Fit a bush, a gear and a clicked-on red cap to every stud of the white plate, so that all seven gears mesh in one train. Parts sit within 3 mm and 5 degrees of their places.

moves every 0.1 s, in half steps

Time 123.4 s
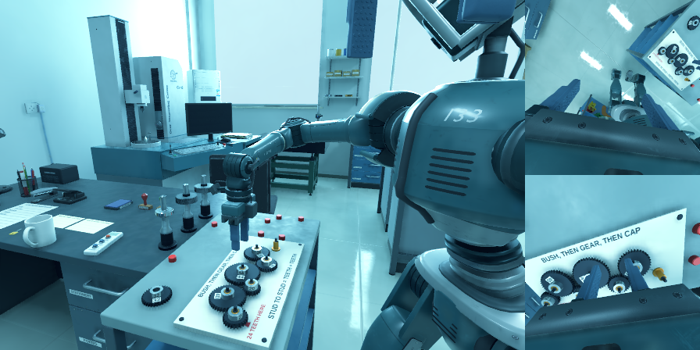C516 R482597423500600500538500593043e527529485 L522493302500600500486500599110e585459265

R414498440500496500500
R414498440500496500500
R411500439501496502500
R414502440499496503500
R413502438499494503500
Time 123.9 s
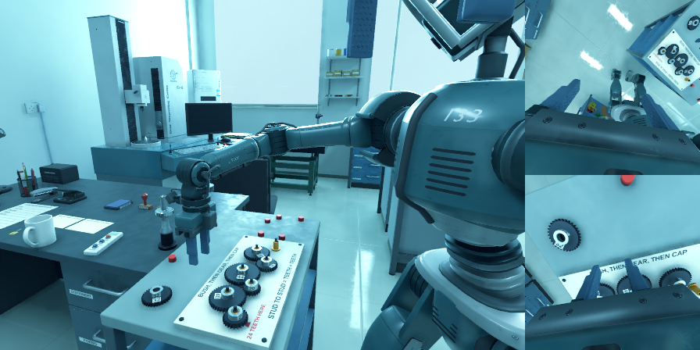C516 R458597407500600500534500594043e510531463 L522493302500600500486500599110e585459265

R412506441501494502500
R417514445500496500500
R424520448
R443528461499498503500
R467534479
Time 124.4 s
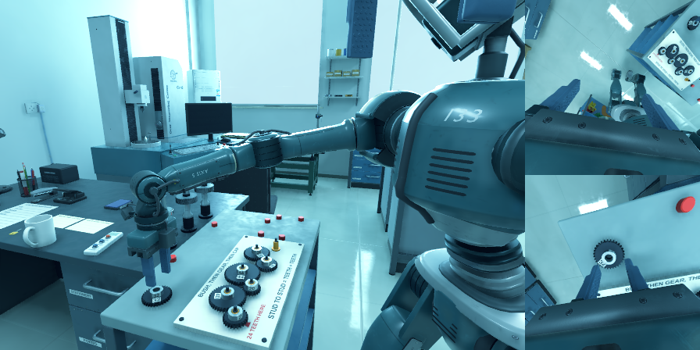C516 R439602394501600500531500595043e502534433 L522493302500600500486500599110e585459265

R483530492
R493518497
R498508501
R500504500
hold
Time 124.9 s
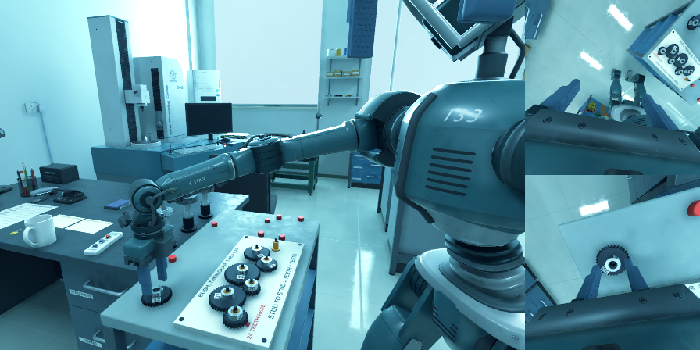C516 R437606393500600500531500595043e502536428 L522493302500600500486500599110e585459265

hold
R500502500
R501514502
R501528502
R500522500
R500506500
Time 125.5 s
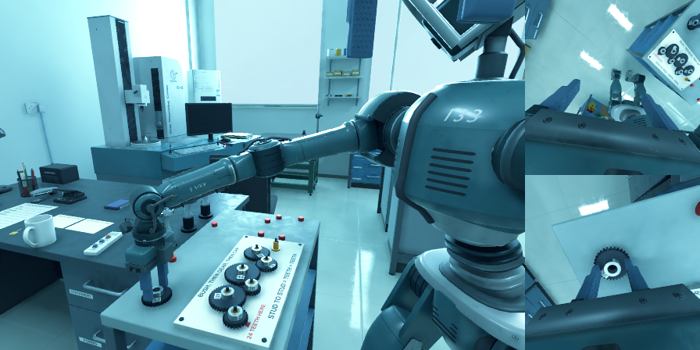C516 R437610393500600500531500595043e502538427 L522493302500600500486500599110e585459265

hold
R501500502500500500460
R500500500500500500460
R500500500500500500461
hold
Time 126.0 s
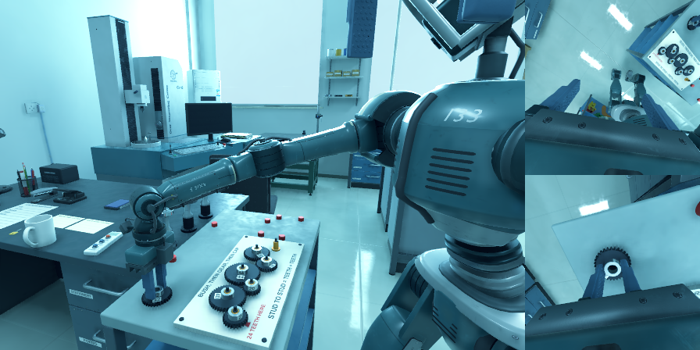C516 R438610393500600500531500595029e502538427 L522493302500600500486500599110e585459265

hold
hold
R501478502
R509456506
R527436518
R547430534
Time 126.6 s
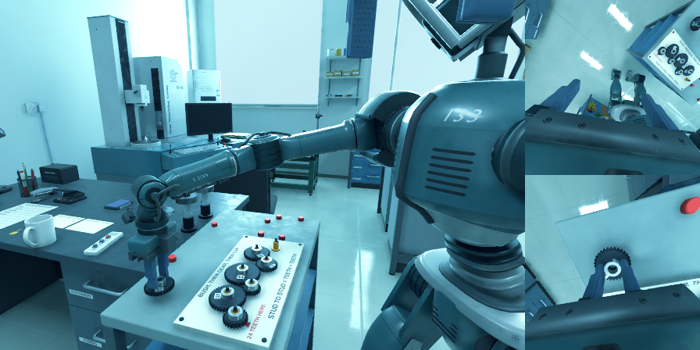C516 R439604394500600500531500595028e502534436 L522493302500600500486500599110e585459265

R565442546500498500500
R576464552e528478606
R581482556501496497500e534480597
R584490557501496497500
R585496558499496498500
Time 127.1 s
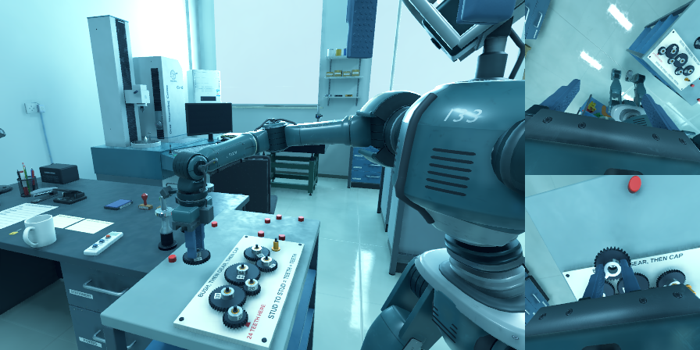C516 R458593407500600500529500596028e510528464 L522493302500600500486500599110e585459265

R585498558499496498500
R585500558
R584500557502496499500
R584500557
R585500558500496500500
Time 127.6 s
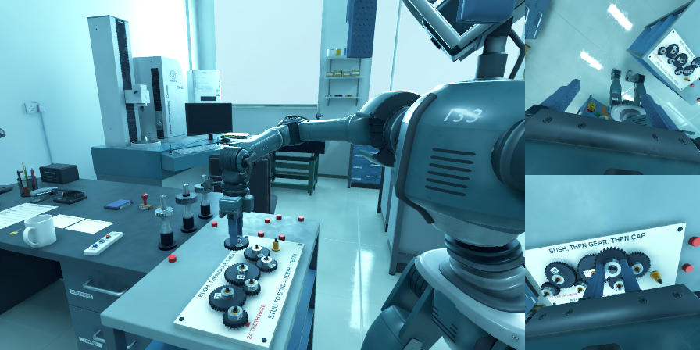C516 R484593424500600500525500597028e527527485 L522493302500600500486500599110e585459265

R585500558
R584502557499496498500
R581504556
R572508550502498499500
R548518532
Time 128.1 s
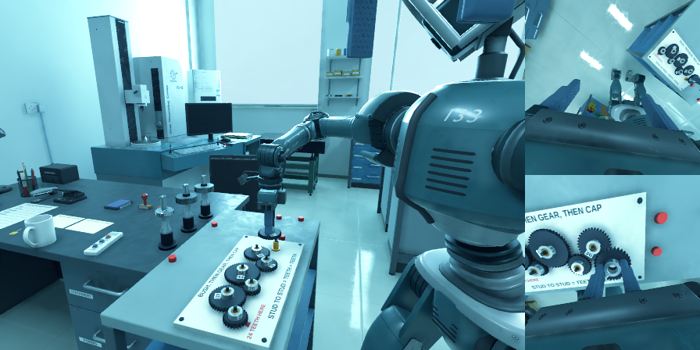C516 R504594439499600500523500597028e550524499 L522493302500600500486500599110e585459265

R521526513
R504520502
R498510501
R500504500
hold
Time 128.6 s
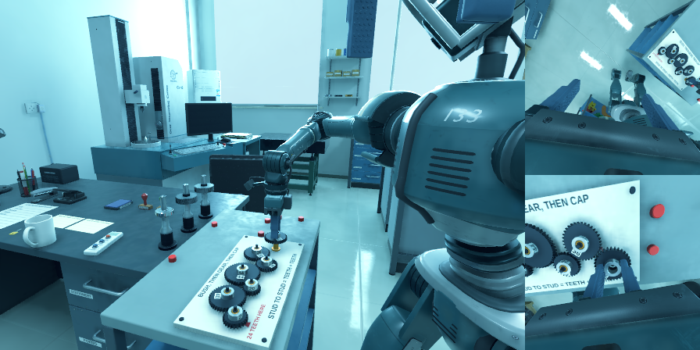C516 R509599442500600500522500597028e552524500 L522493302500600500486500599110e585459265

hold
hold
R500506500
R503514501500498500500
R503522501
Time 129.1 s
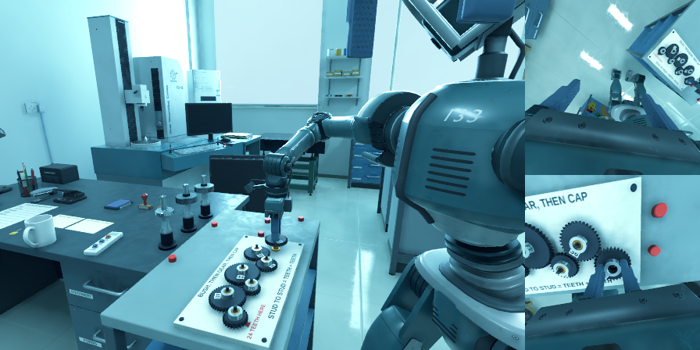C516 R509601442500600500522500598028e551525500 L522493302500600500486500599110e585459265

R500526500
R500526500
R500518500
R500508500
hold
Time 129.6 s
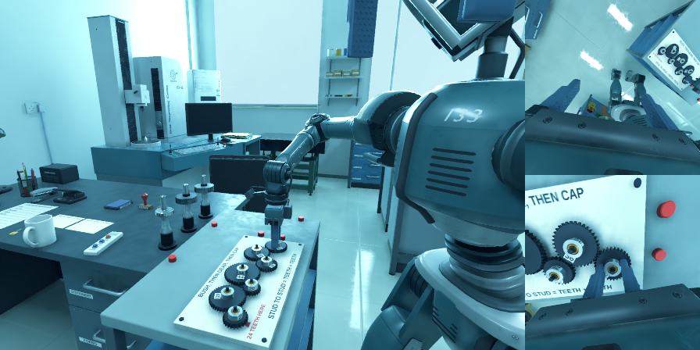C516 R509606442500600500522500598028e550526499 L522493302500600500486500599110e585459265

hold
R500498500
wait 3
R500500500500500500510
R500500500500500500508
hold
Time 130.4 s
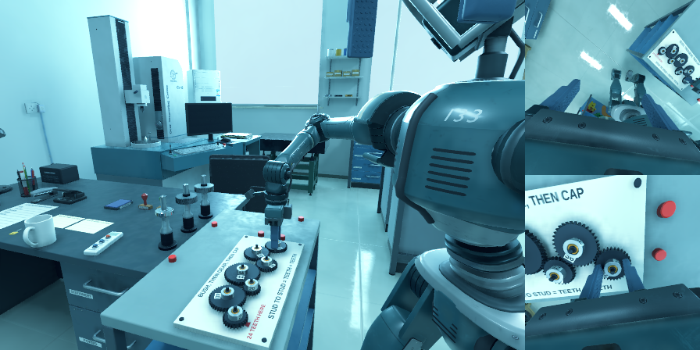C516 R509606442500600500522500598036e550526499 L522493302500600500486500599110e585459265

hold
hold
R501482502
R501460504
R502456511500510500500
R505466518500524500500
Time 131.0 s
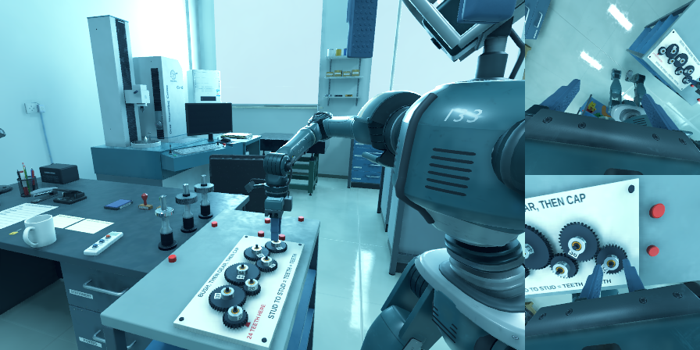C516 R509599443500600500525500597036e553524500 L522493302500600500486500599110e585459265

R507482522500532500500
R506492520500534500500
R506498520499536498500
R507500524499538498500
R506500527500538500500
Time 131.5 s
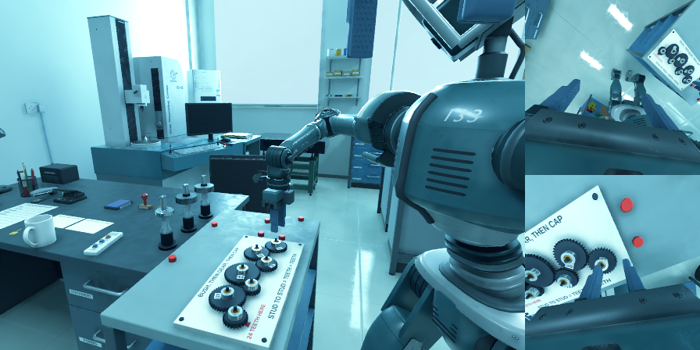C516 R511597449500600500555500584036e560522502 L522493302500600500486500599110e585459265

R508500526500538500500
R507502524500538500500
R506502523500538500500
R506502523500536500500
R506502520500536500500
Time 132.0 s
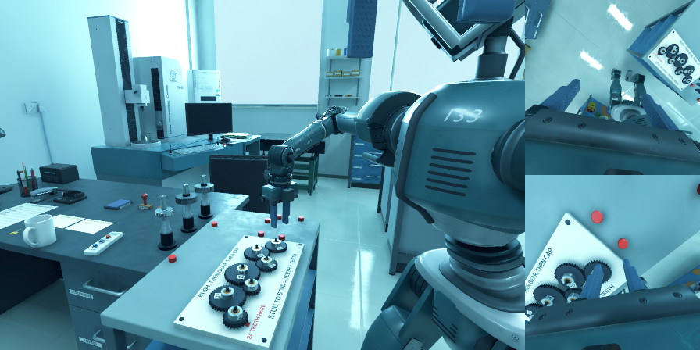C516 R513597456500600500581500558036e566520504 L522493302500600500486500599110e585459265

R504504517500538500500
R503506515500536500500
R506516520500532500500
R509528528502526499500
R506538523500516500500
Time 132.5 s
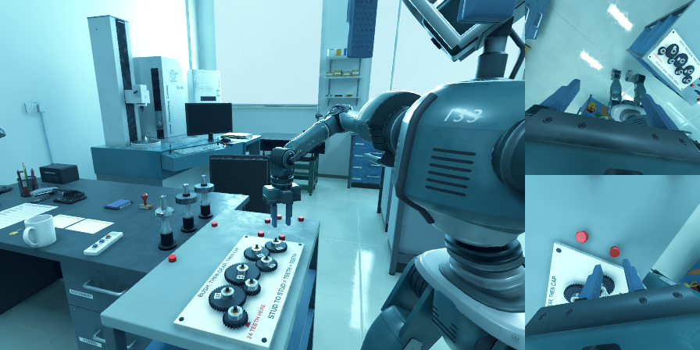C516 R515600461500600500595500532036e570518504 L522493302500600500486500599110e585459265

R505542514
R502532506
R501518502
hold
hold
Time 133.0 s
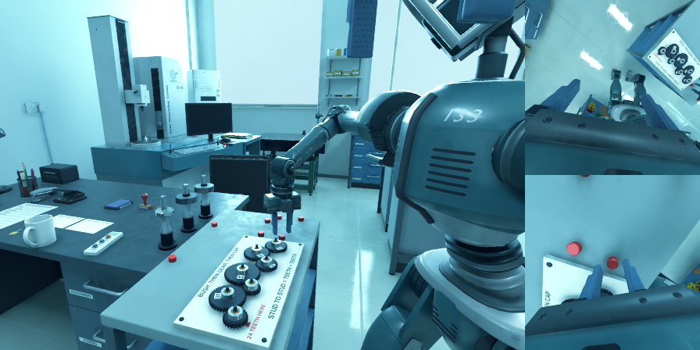C516 R515608463500600500596500527036e569519504 L522493302500600500486500599110e585459265

R499510498
R499522498
R500524500
R500518500
hold
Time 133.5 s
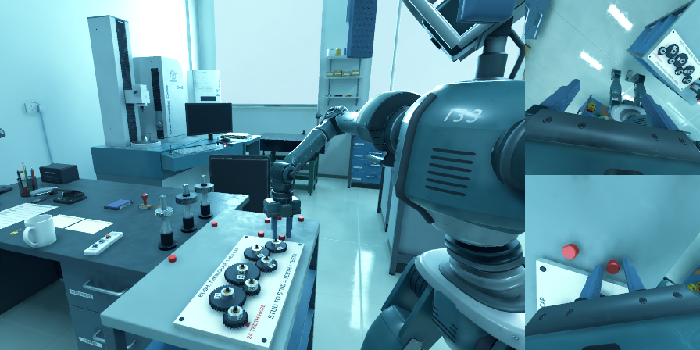C516 R515612463500600500596500528036e567520504 L522493302500600500486500599110e585459265

R500502500
R500500500500500500464
hold
hold
R500500500
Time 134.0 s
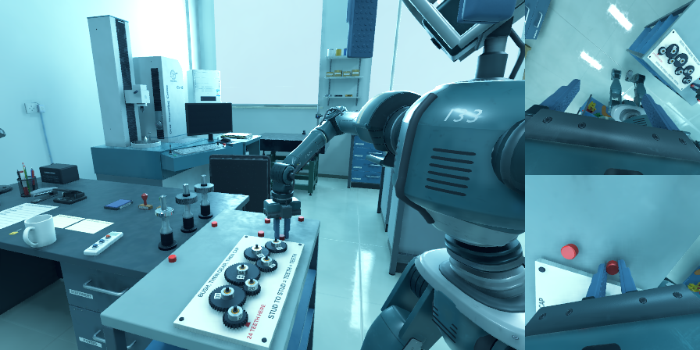C516 R515612463500600500596500528021e566520504 L522493302500600500486500599110e585459265

hold
hold
R499476498
R497448492
R492430470
R483426446502498499500
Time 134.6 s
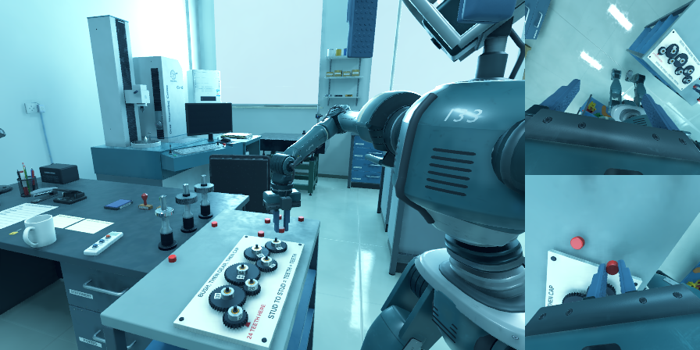C516 R515605462500600500596500527021e568519504 L522493302500600500486500599110e585459265

R479444437502488499500
R478466435500478500500
R476480429500470500500
R475490423500466500500e418518475
R471496411500464500500e406516464
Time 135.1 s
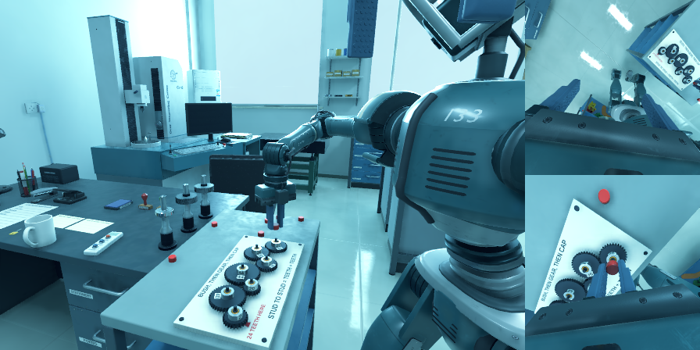C516 R508593441500600500588500548021e551524500 L522492302500600500486500599110e585459265

R467498401498466501500
R466500395498468501500
R466500395500470500500
R467500394500468500500
R466500393498468501500
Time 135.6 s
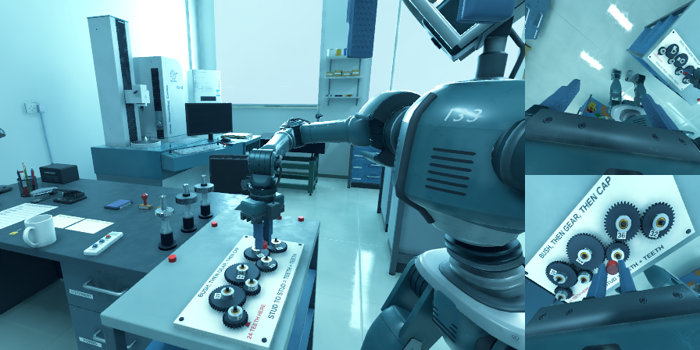C516 R499593412500600500569500573020e524530482 L522493302500600500486500599110e585459265

R466500395498468501500e426506412
R467498397498468501500
R471500406500466500500
R473500417500464500500
R477502426498468501500
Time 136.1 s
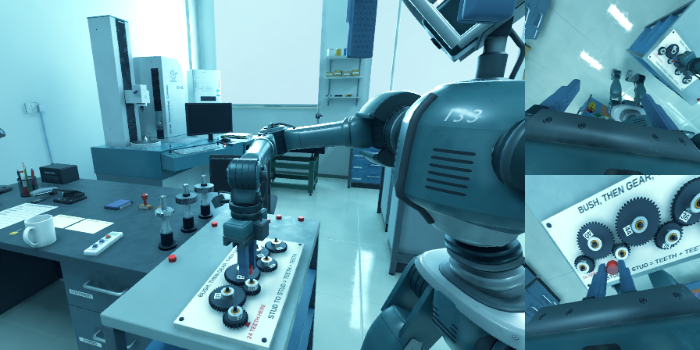C516 R490593388500600501545499589020e507532458 L522493302500600500486500599110e585459265

R478504428498476501500
R479510437498486501500
R481514447
R490518468
R498518489
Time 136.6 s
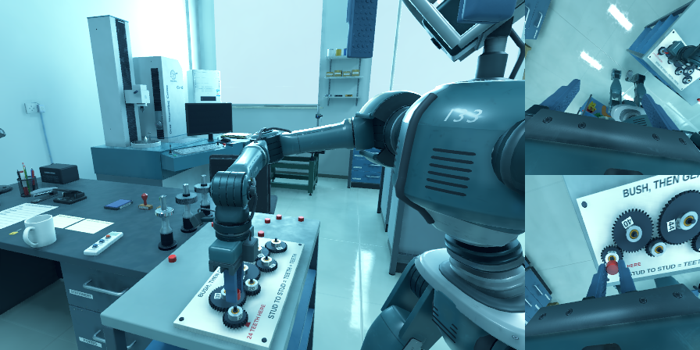C516 R485596370500600500531500595020e503534443 L522493302500600500486500599110e585459265

R500514500
R498510501
hold
hold
hold
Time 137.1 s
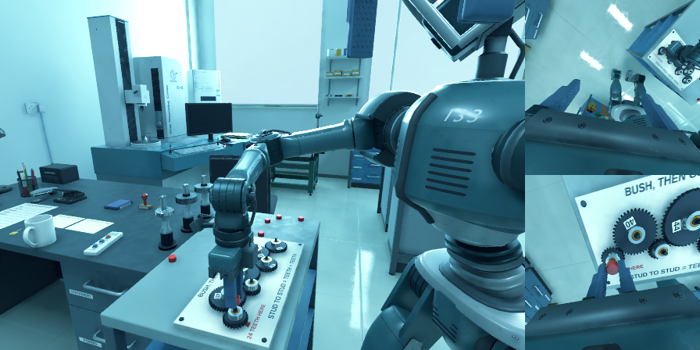C516 R484598370500600500531500595020e503535442 L522493302500600500486500599110e585459265

R501508502
R501516502
R498522501
R500522500
R500526500
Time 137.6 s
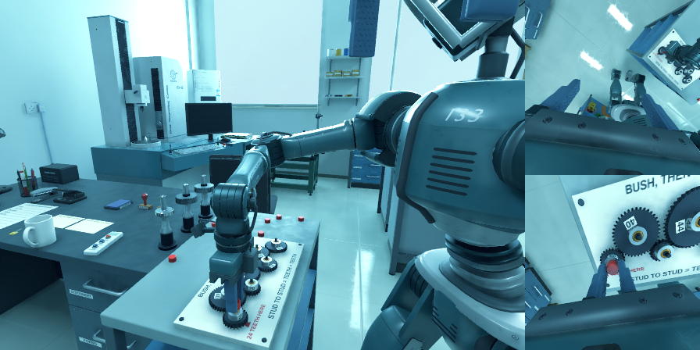C516 R485602370500600499531501595020e503536442 L522492302500600500486500599110e585459265

R498530501
R498520501
hold
hold
R498510501
R498500501502500499510
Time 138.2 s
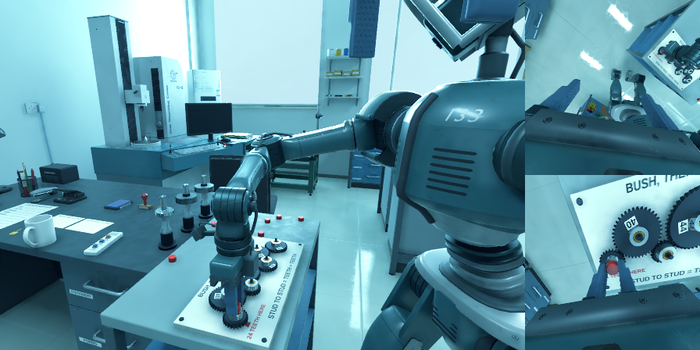C516 R485603370499600500531500595021e504537442 L522493302500600500486500599110e585459265

R498498501502500499508
hold
hold
R498496501
R494482506
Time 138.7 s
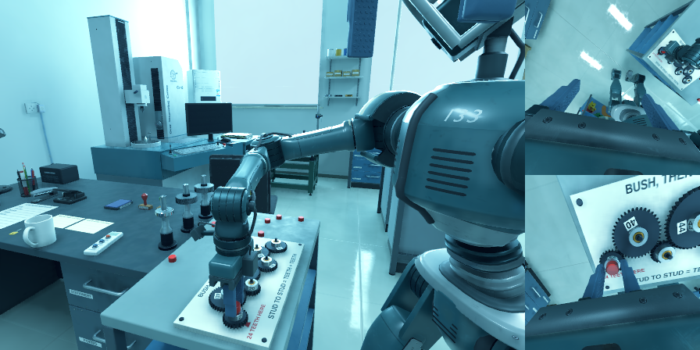C516 R484602371500600500531500595029e503537442 L522492302500600500486500599110e585459265

R488466515500502500507
R466466540
R447476565
R436488577
R435494580
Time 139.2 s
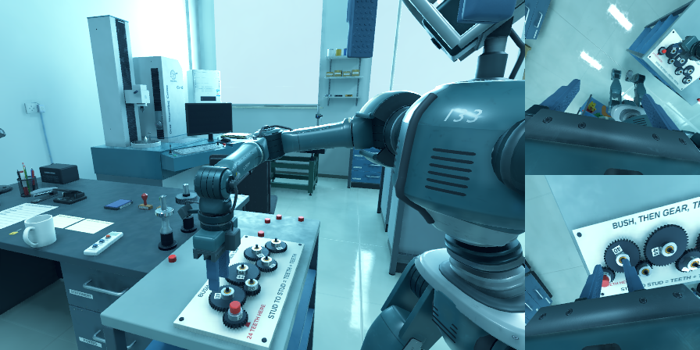C516 R474595383500600500532500595036e505532451 L522493302500600500486500599110e585459265

R435498580
R434500578
R435500580
R435500580
R434502578
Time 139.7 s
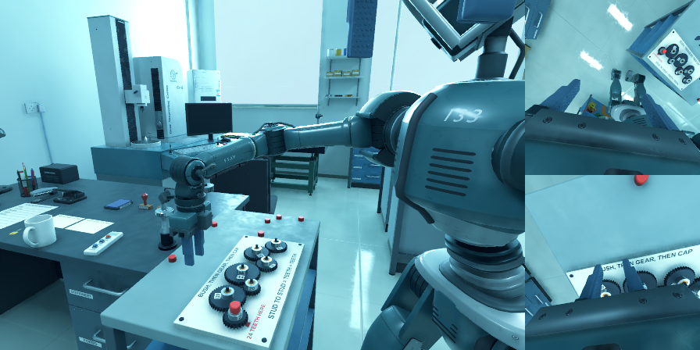C516 R456595406501600500532500595036e508531459 L522493302500600500486500599110e585459265

R434502578
R436508577
R436516577
R443530570
R451542560
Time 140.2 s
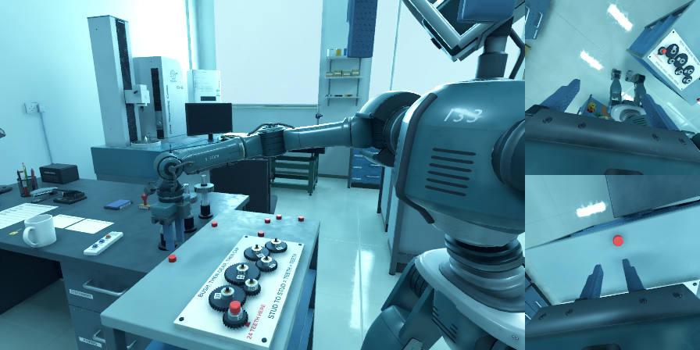C516 R439598427501600500532500595036e507532456 L522493302500600500486500599110e585459265

R469546536
R487542513
R497528502
R500514500
hold
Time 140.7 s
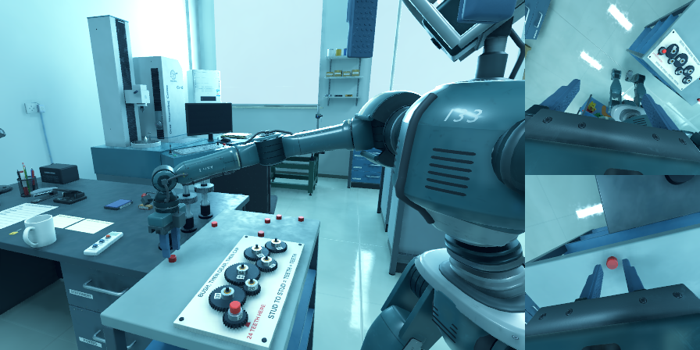C516 R435607432500600500532499595036e506536450 L522493302500600500486500599110e585459265

hold
hold
hold
R500516500498500501500
R502530499498500501464
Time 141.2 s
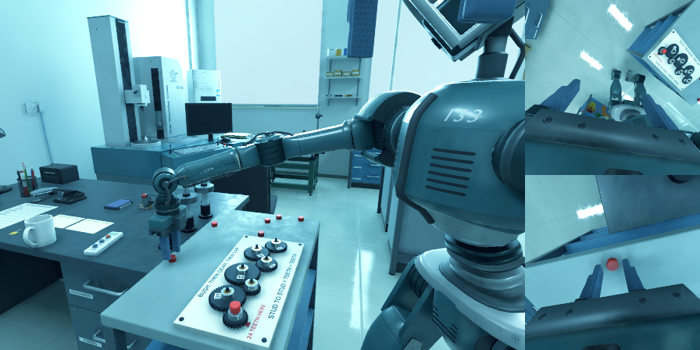C516 R435610432500600500532500595036e506537450 L522493302500600500486500599110e585459265

R503524498
hold
hold
hold
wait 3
R501474497
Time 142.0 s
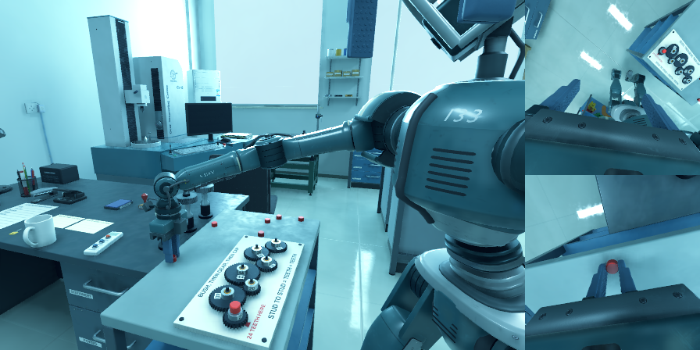C516 R435612432500600500531500595021e506538450 L522493302500600500486500599110e585459265

R506448491
R525432473
R546430454
R562442439
R572464428
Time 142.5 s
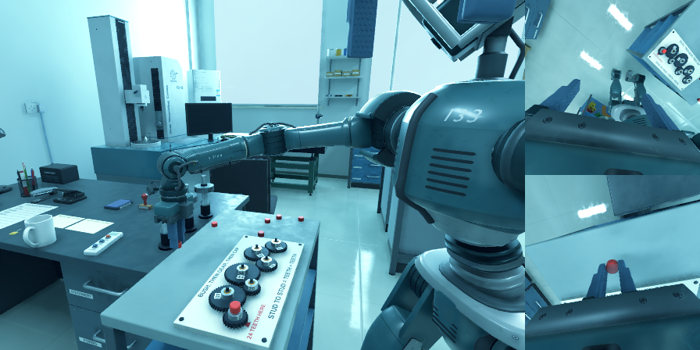C516 R444596423499600500531500595021e508531460 L522493302500600500486500599110e585459265

R577484421
R577494421
R577498421e496496493
R579502418
R578502419
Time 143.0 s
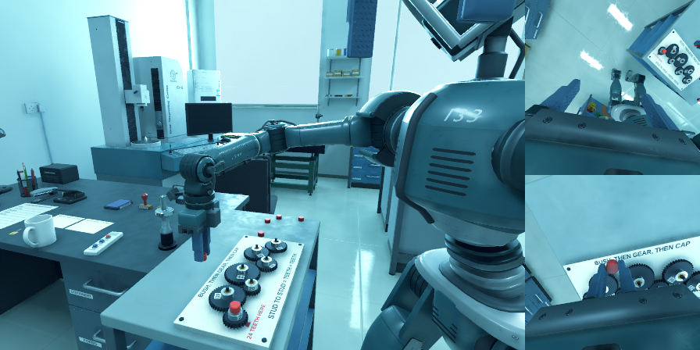C516 R465593401499600500532500595021e509530461 L522493302500600500486500599110e585459265

R576506423
R561510437
R544514454
R523518477
R507520493
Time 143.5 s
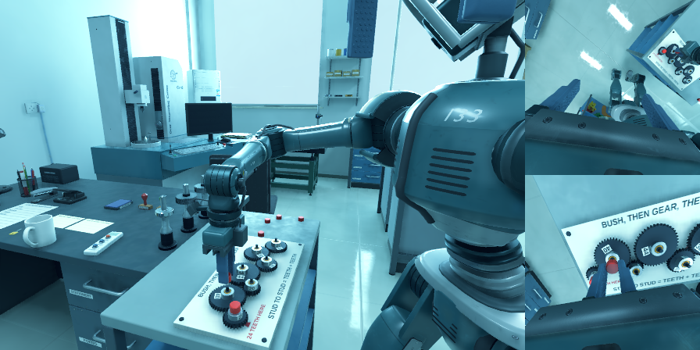C516 R479596386499600500532500595021e506532455 L522493302500600500486500599110e585459265

R502516499
R500508500
R498504501
hold
hold
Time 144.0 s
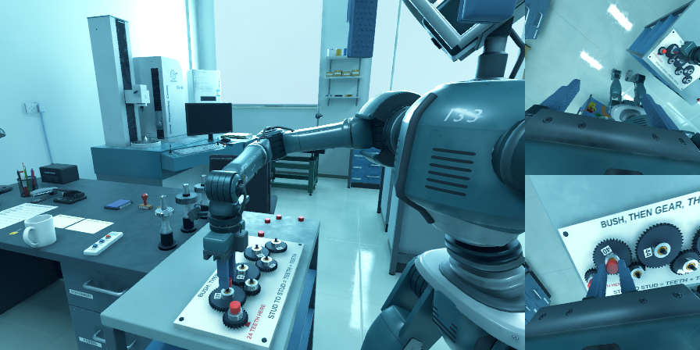C516 R479599386500600500531500595021e507534455 L522493302500600500486500599110e585459265

R500500500
R500502500
R500512500
R500522500
R500526500
R500532500
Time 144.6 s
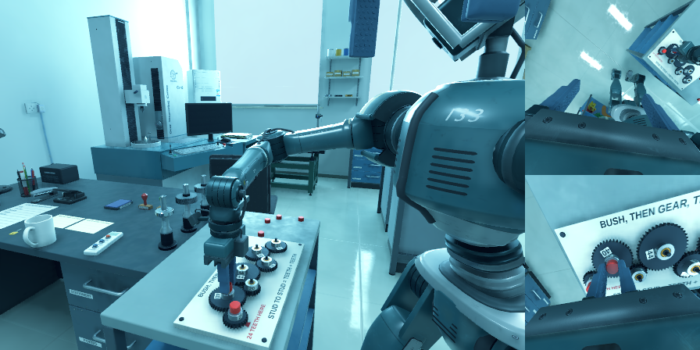C516 R479602386499600500531501595021e507535454 L522492302500600500486500599110e585459265

R498522501
hold
R498518501
hold
R498516501
R498508501
R498500501501500497510
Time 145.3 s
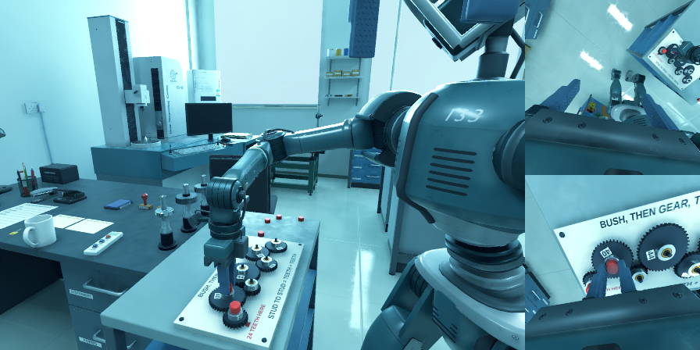C516 R479602386499600500531500595021e507535454 L522493302500600500486500599110e585459265

R498498501499500498508
hold
hold
R500498500
R497484509
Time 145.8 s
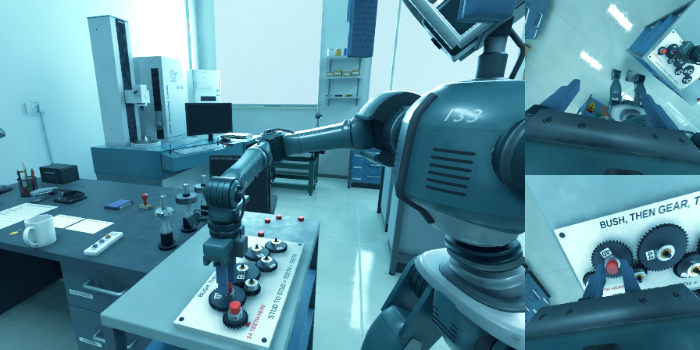C516 R479602386500600499531500595029e507535454 L522492302500600500486500599110e585459265

R495472525500500500507
R488476557500502500500
R480488586502504499500
R476494601500504500500
R476498603500504500500
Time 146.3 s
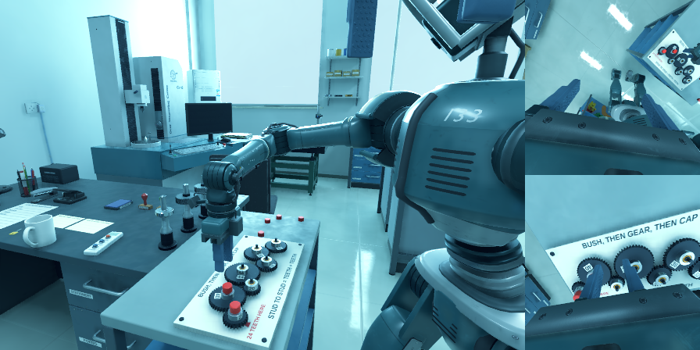C516 R475597403500600499533500594036e513532467 L522493302500600500486500599110e585459265

R477500602500504500500
R476502601500504500500
R476502601502504499500
R476500601503504501500
R477500602501506502500
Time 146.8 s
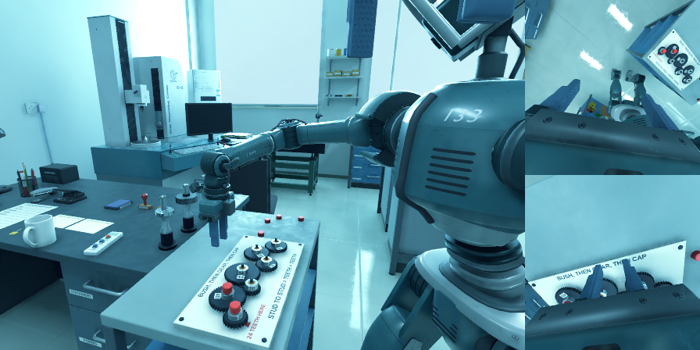C516 R469597431500600500537500593036e523529481 L522493302500600500486500599110e585459265

R477500602e530488530
R477500602500504500500e527488525
R476500601500504500500e523494520
R476502601500504500500e517496515
R476502601500506500500
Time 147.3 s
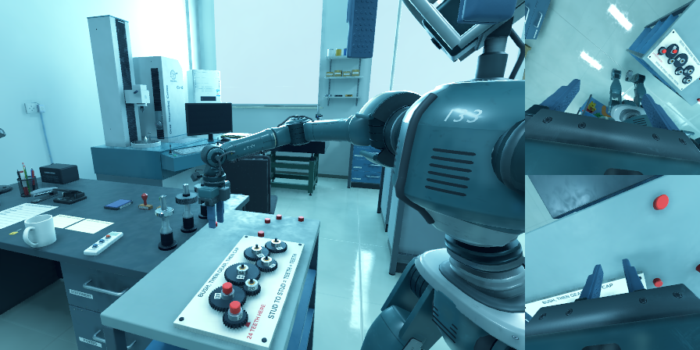C516 R463597460500600499541501591036e530527488 L522493302500600500486500599110e585460265

R476504601503506501500
R476510601503506501500
R478522592500504500500
R481534583
R487538552
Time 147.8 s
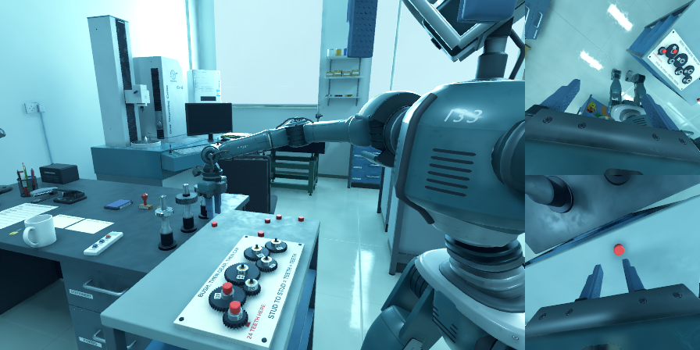C516 R457602486501600499545500589036e530529487 L522493302500600500486500599110e585459265

R492536524
R496526508
R500514500
hold
hold
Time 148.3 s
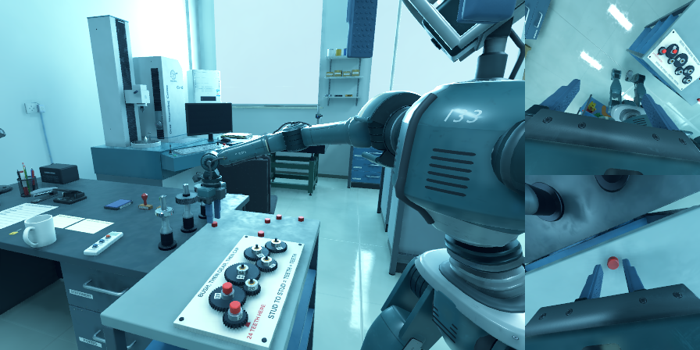C516 R456607489500600500545500590036e528532485 L522493302500600500486500599110e585459265

hold
R500510500
R502520499
R502524499
R502518499
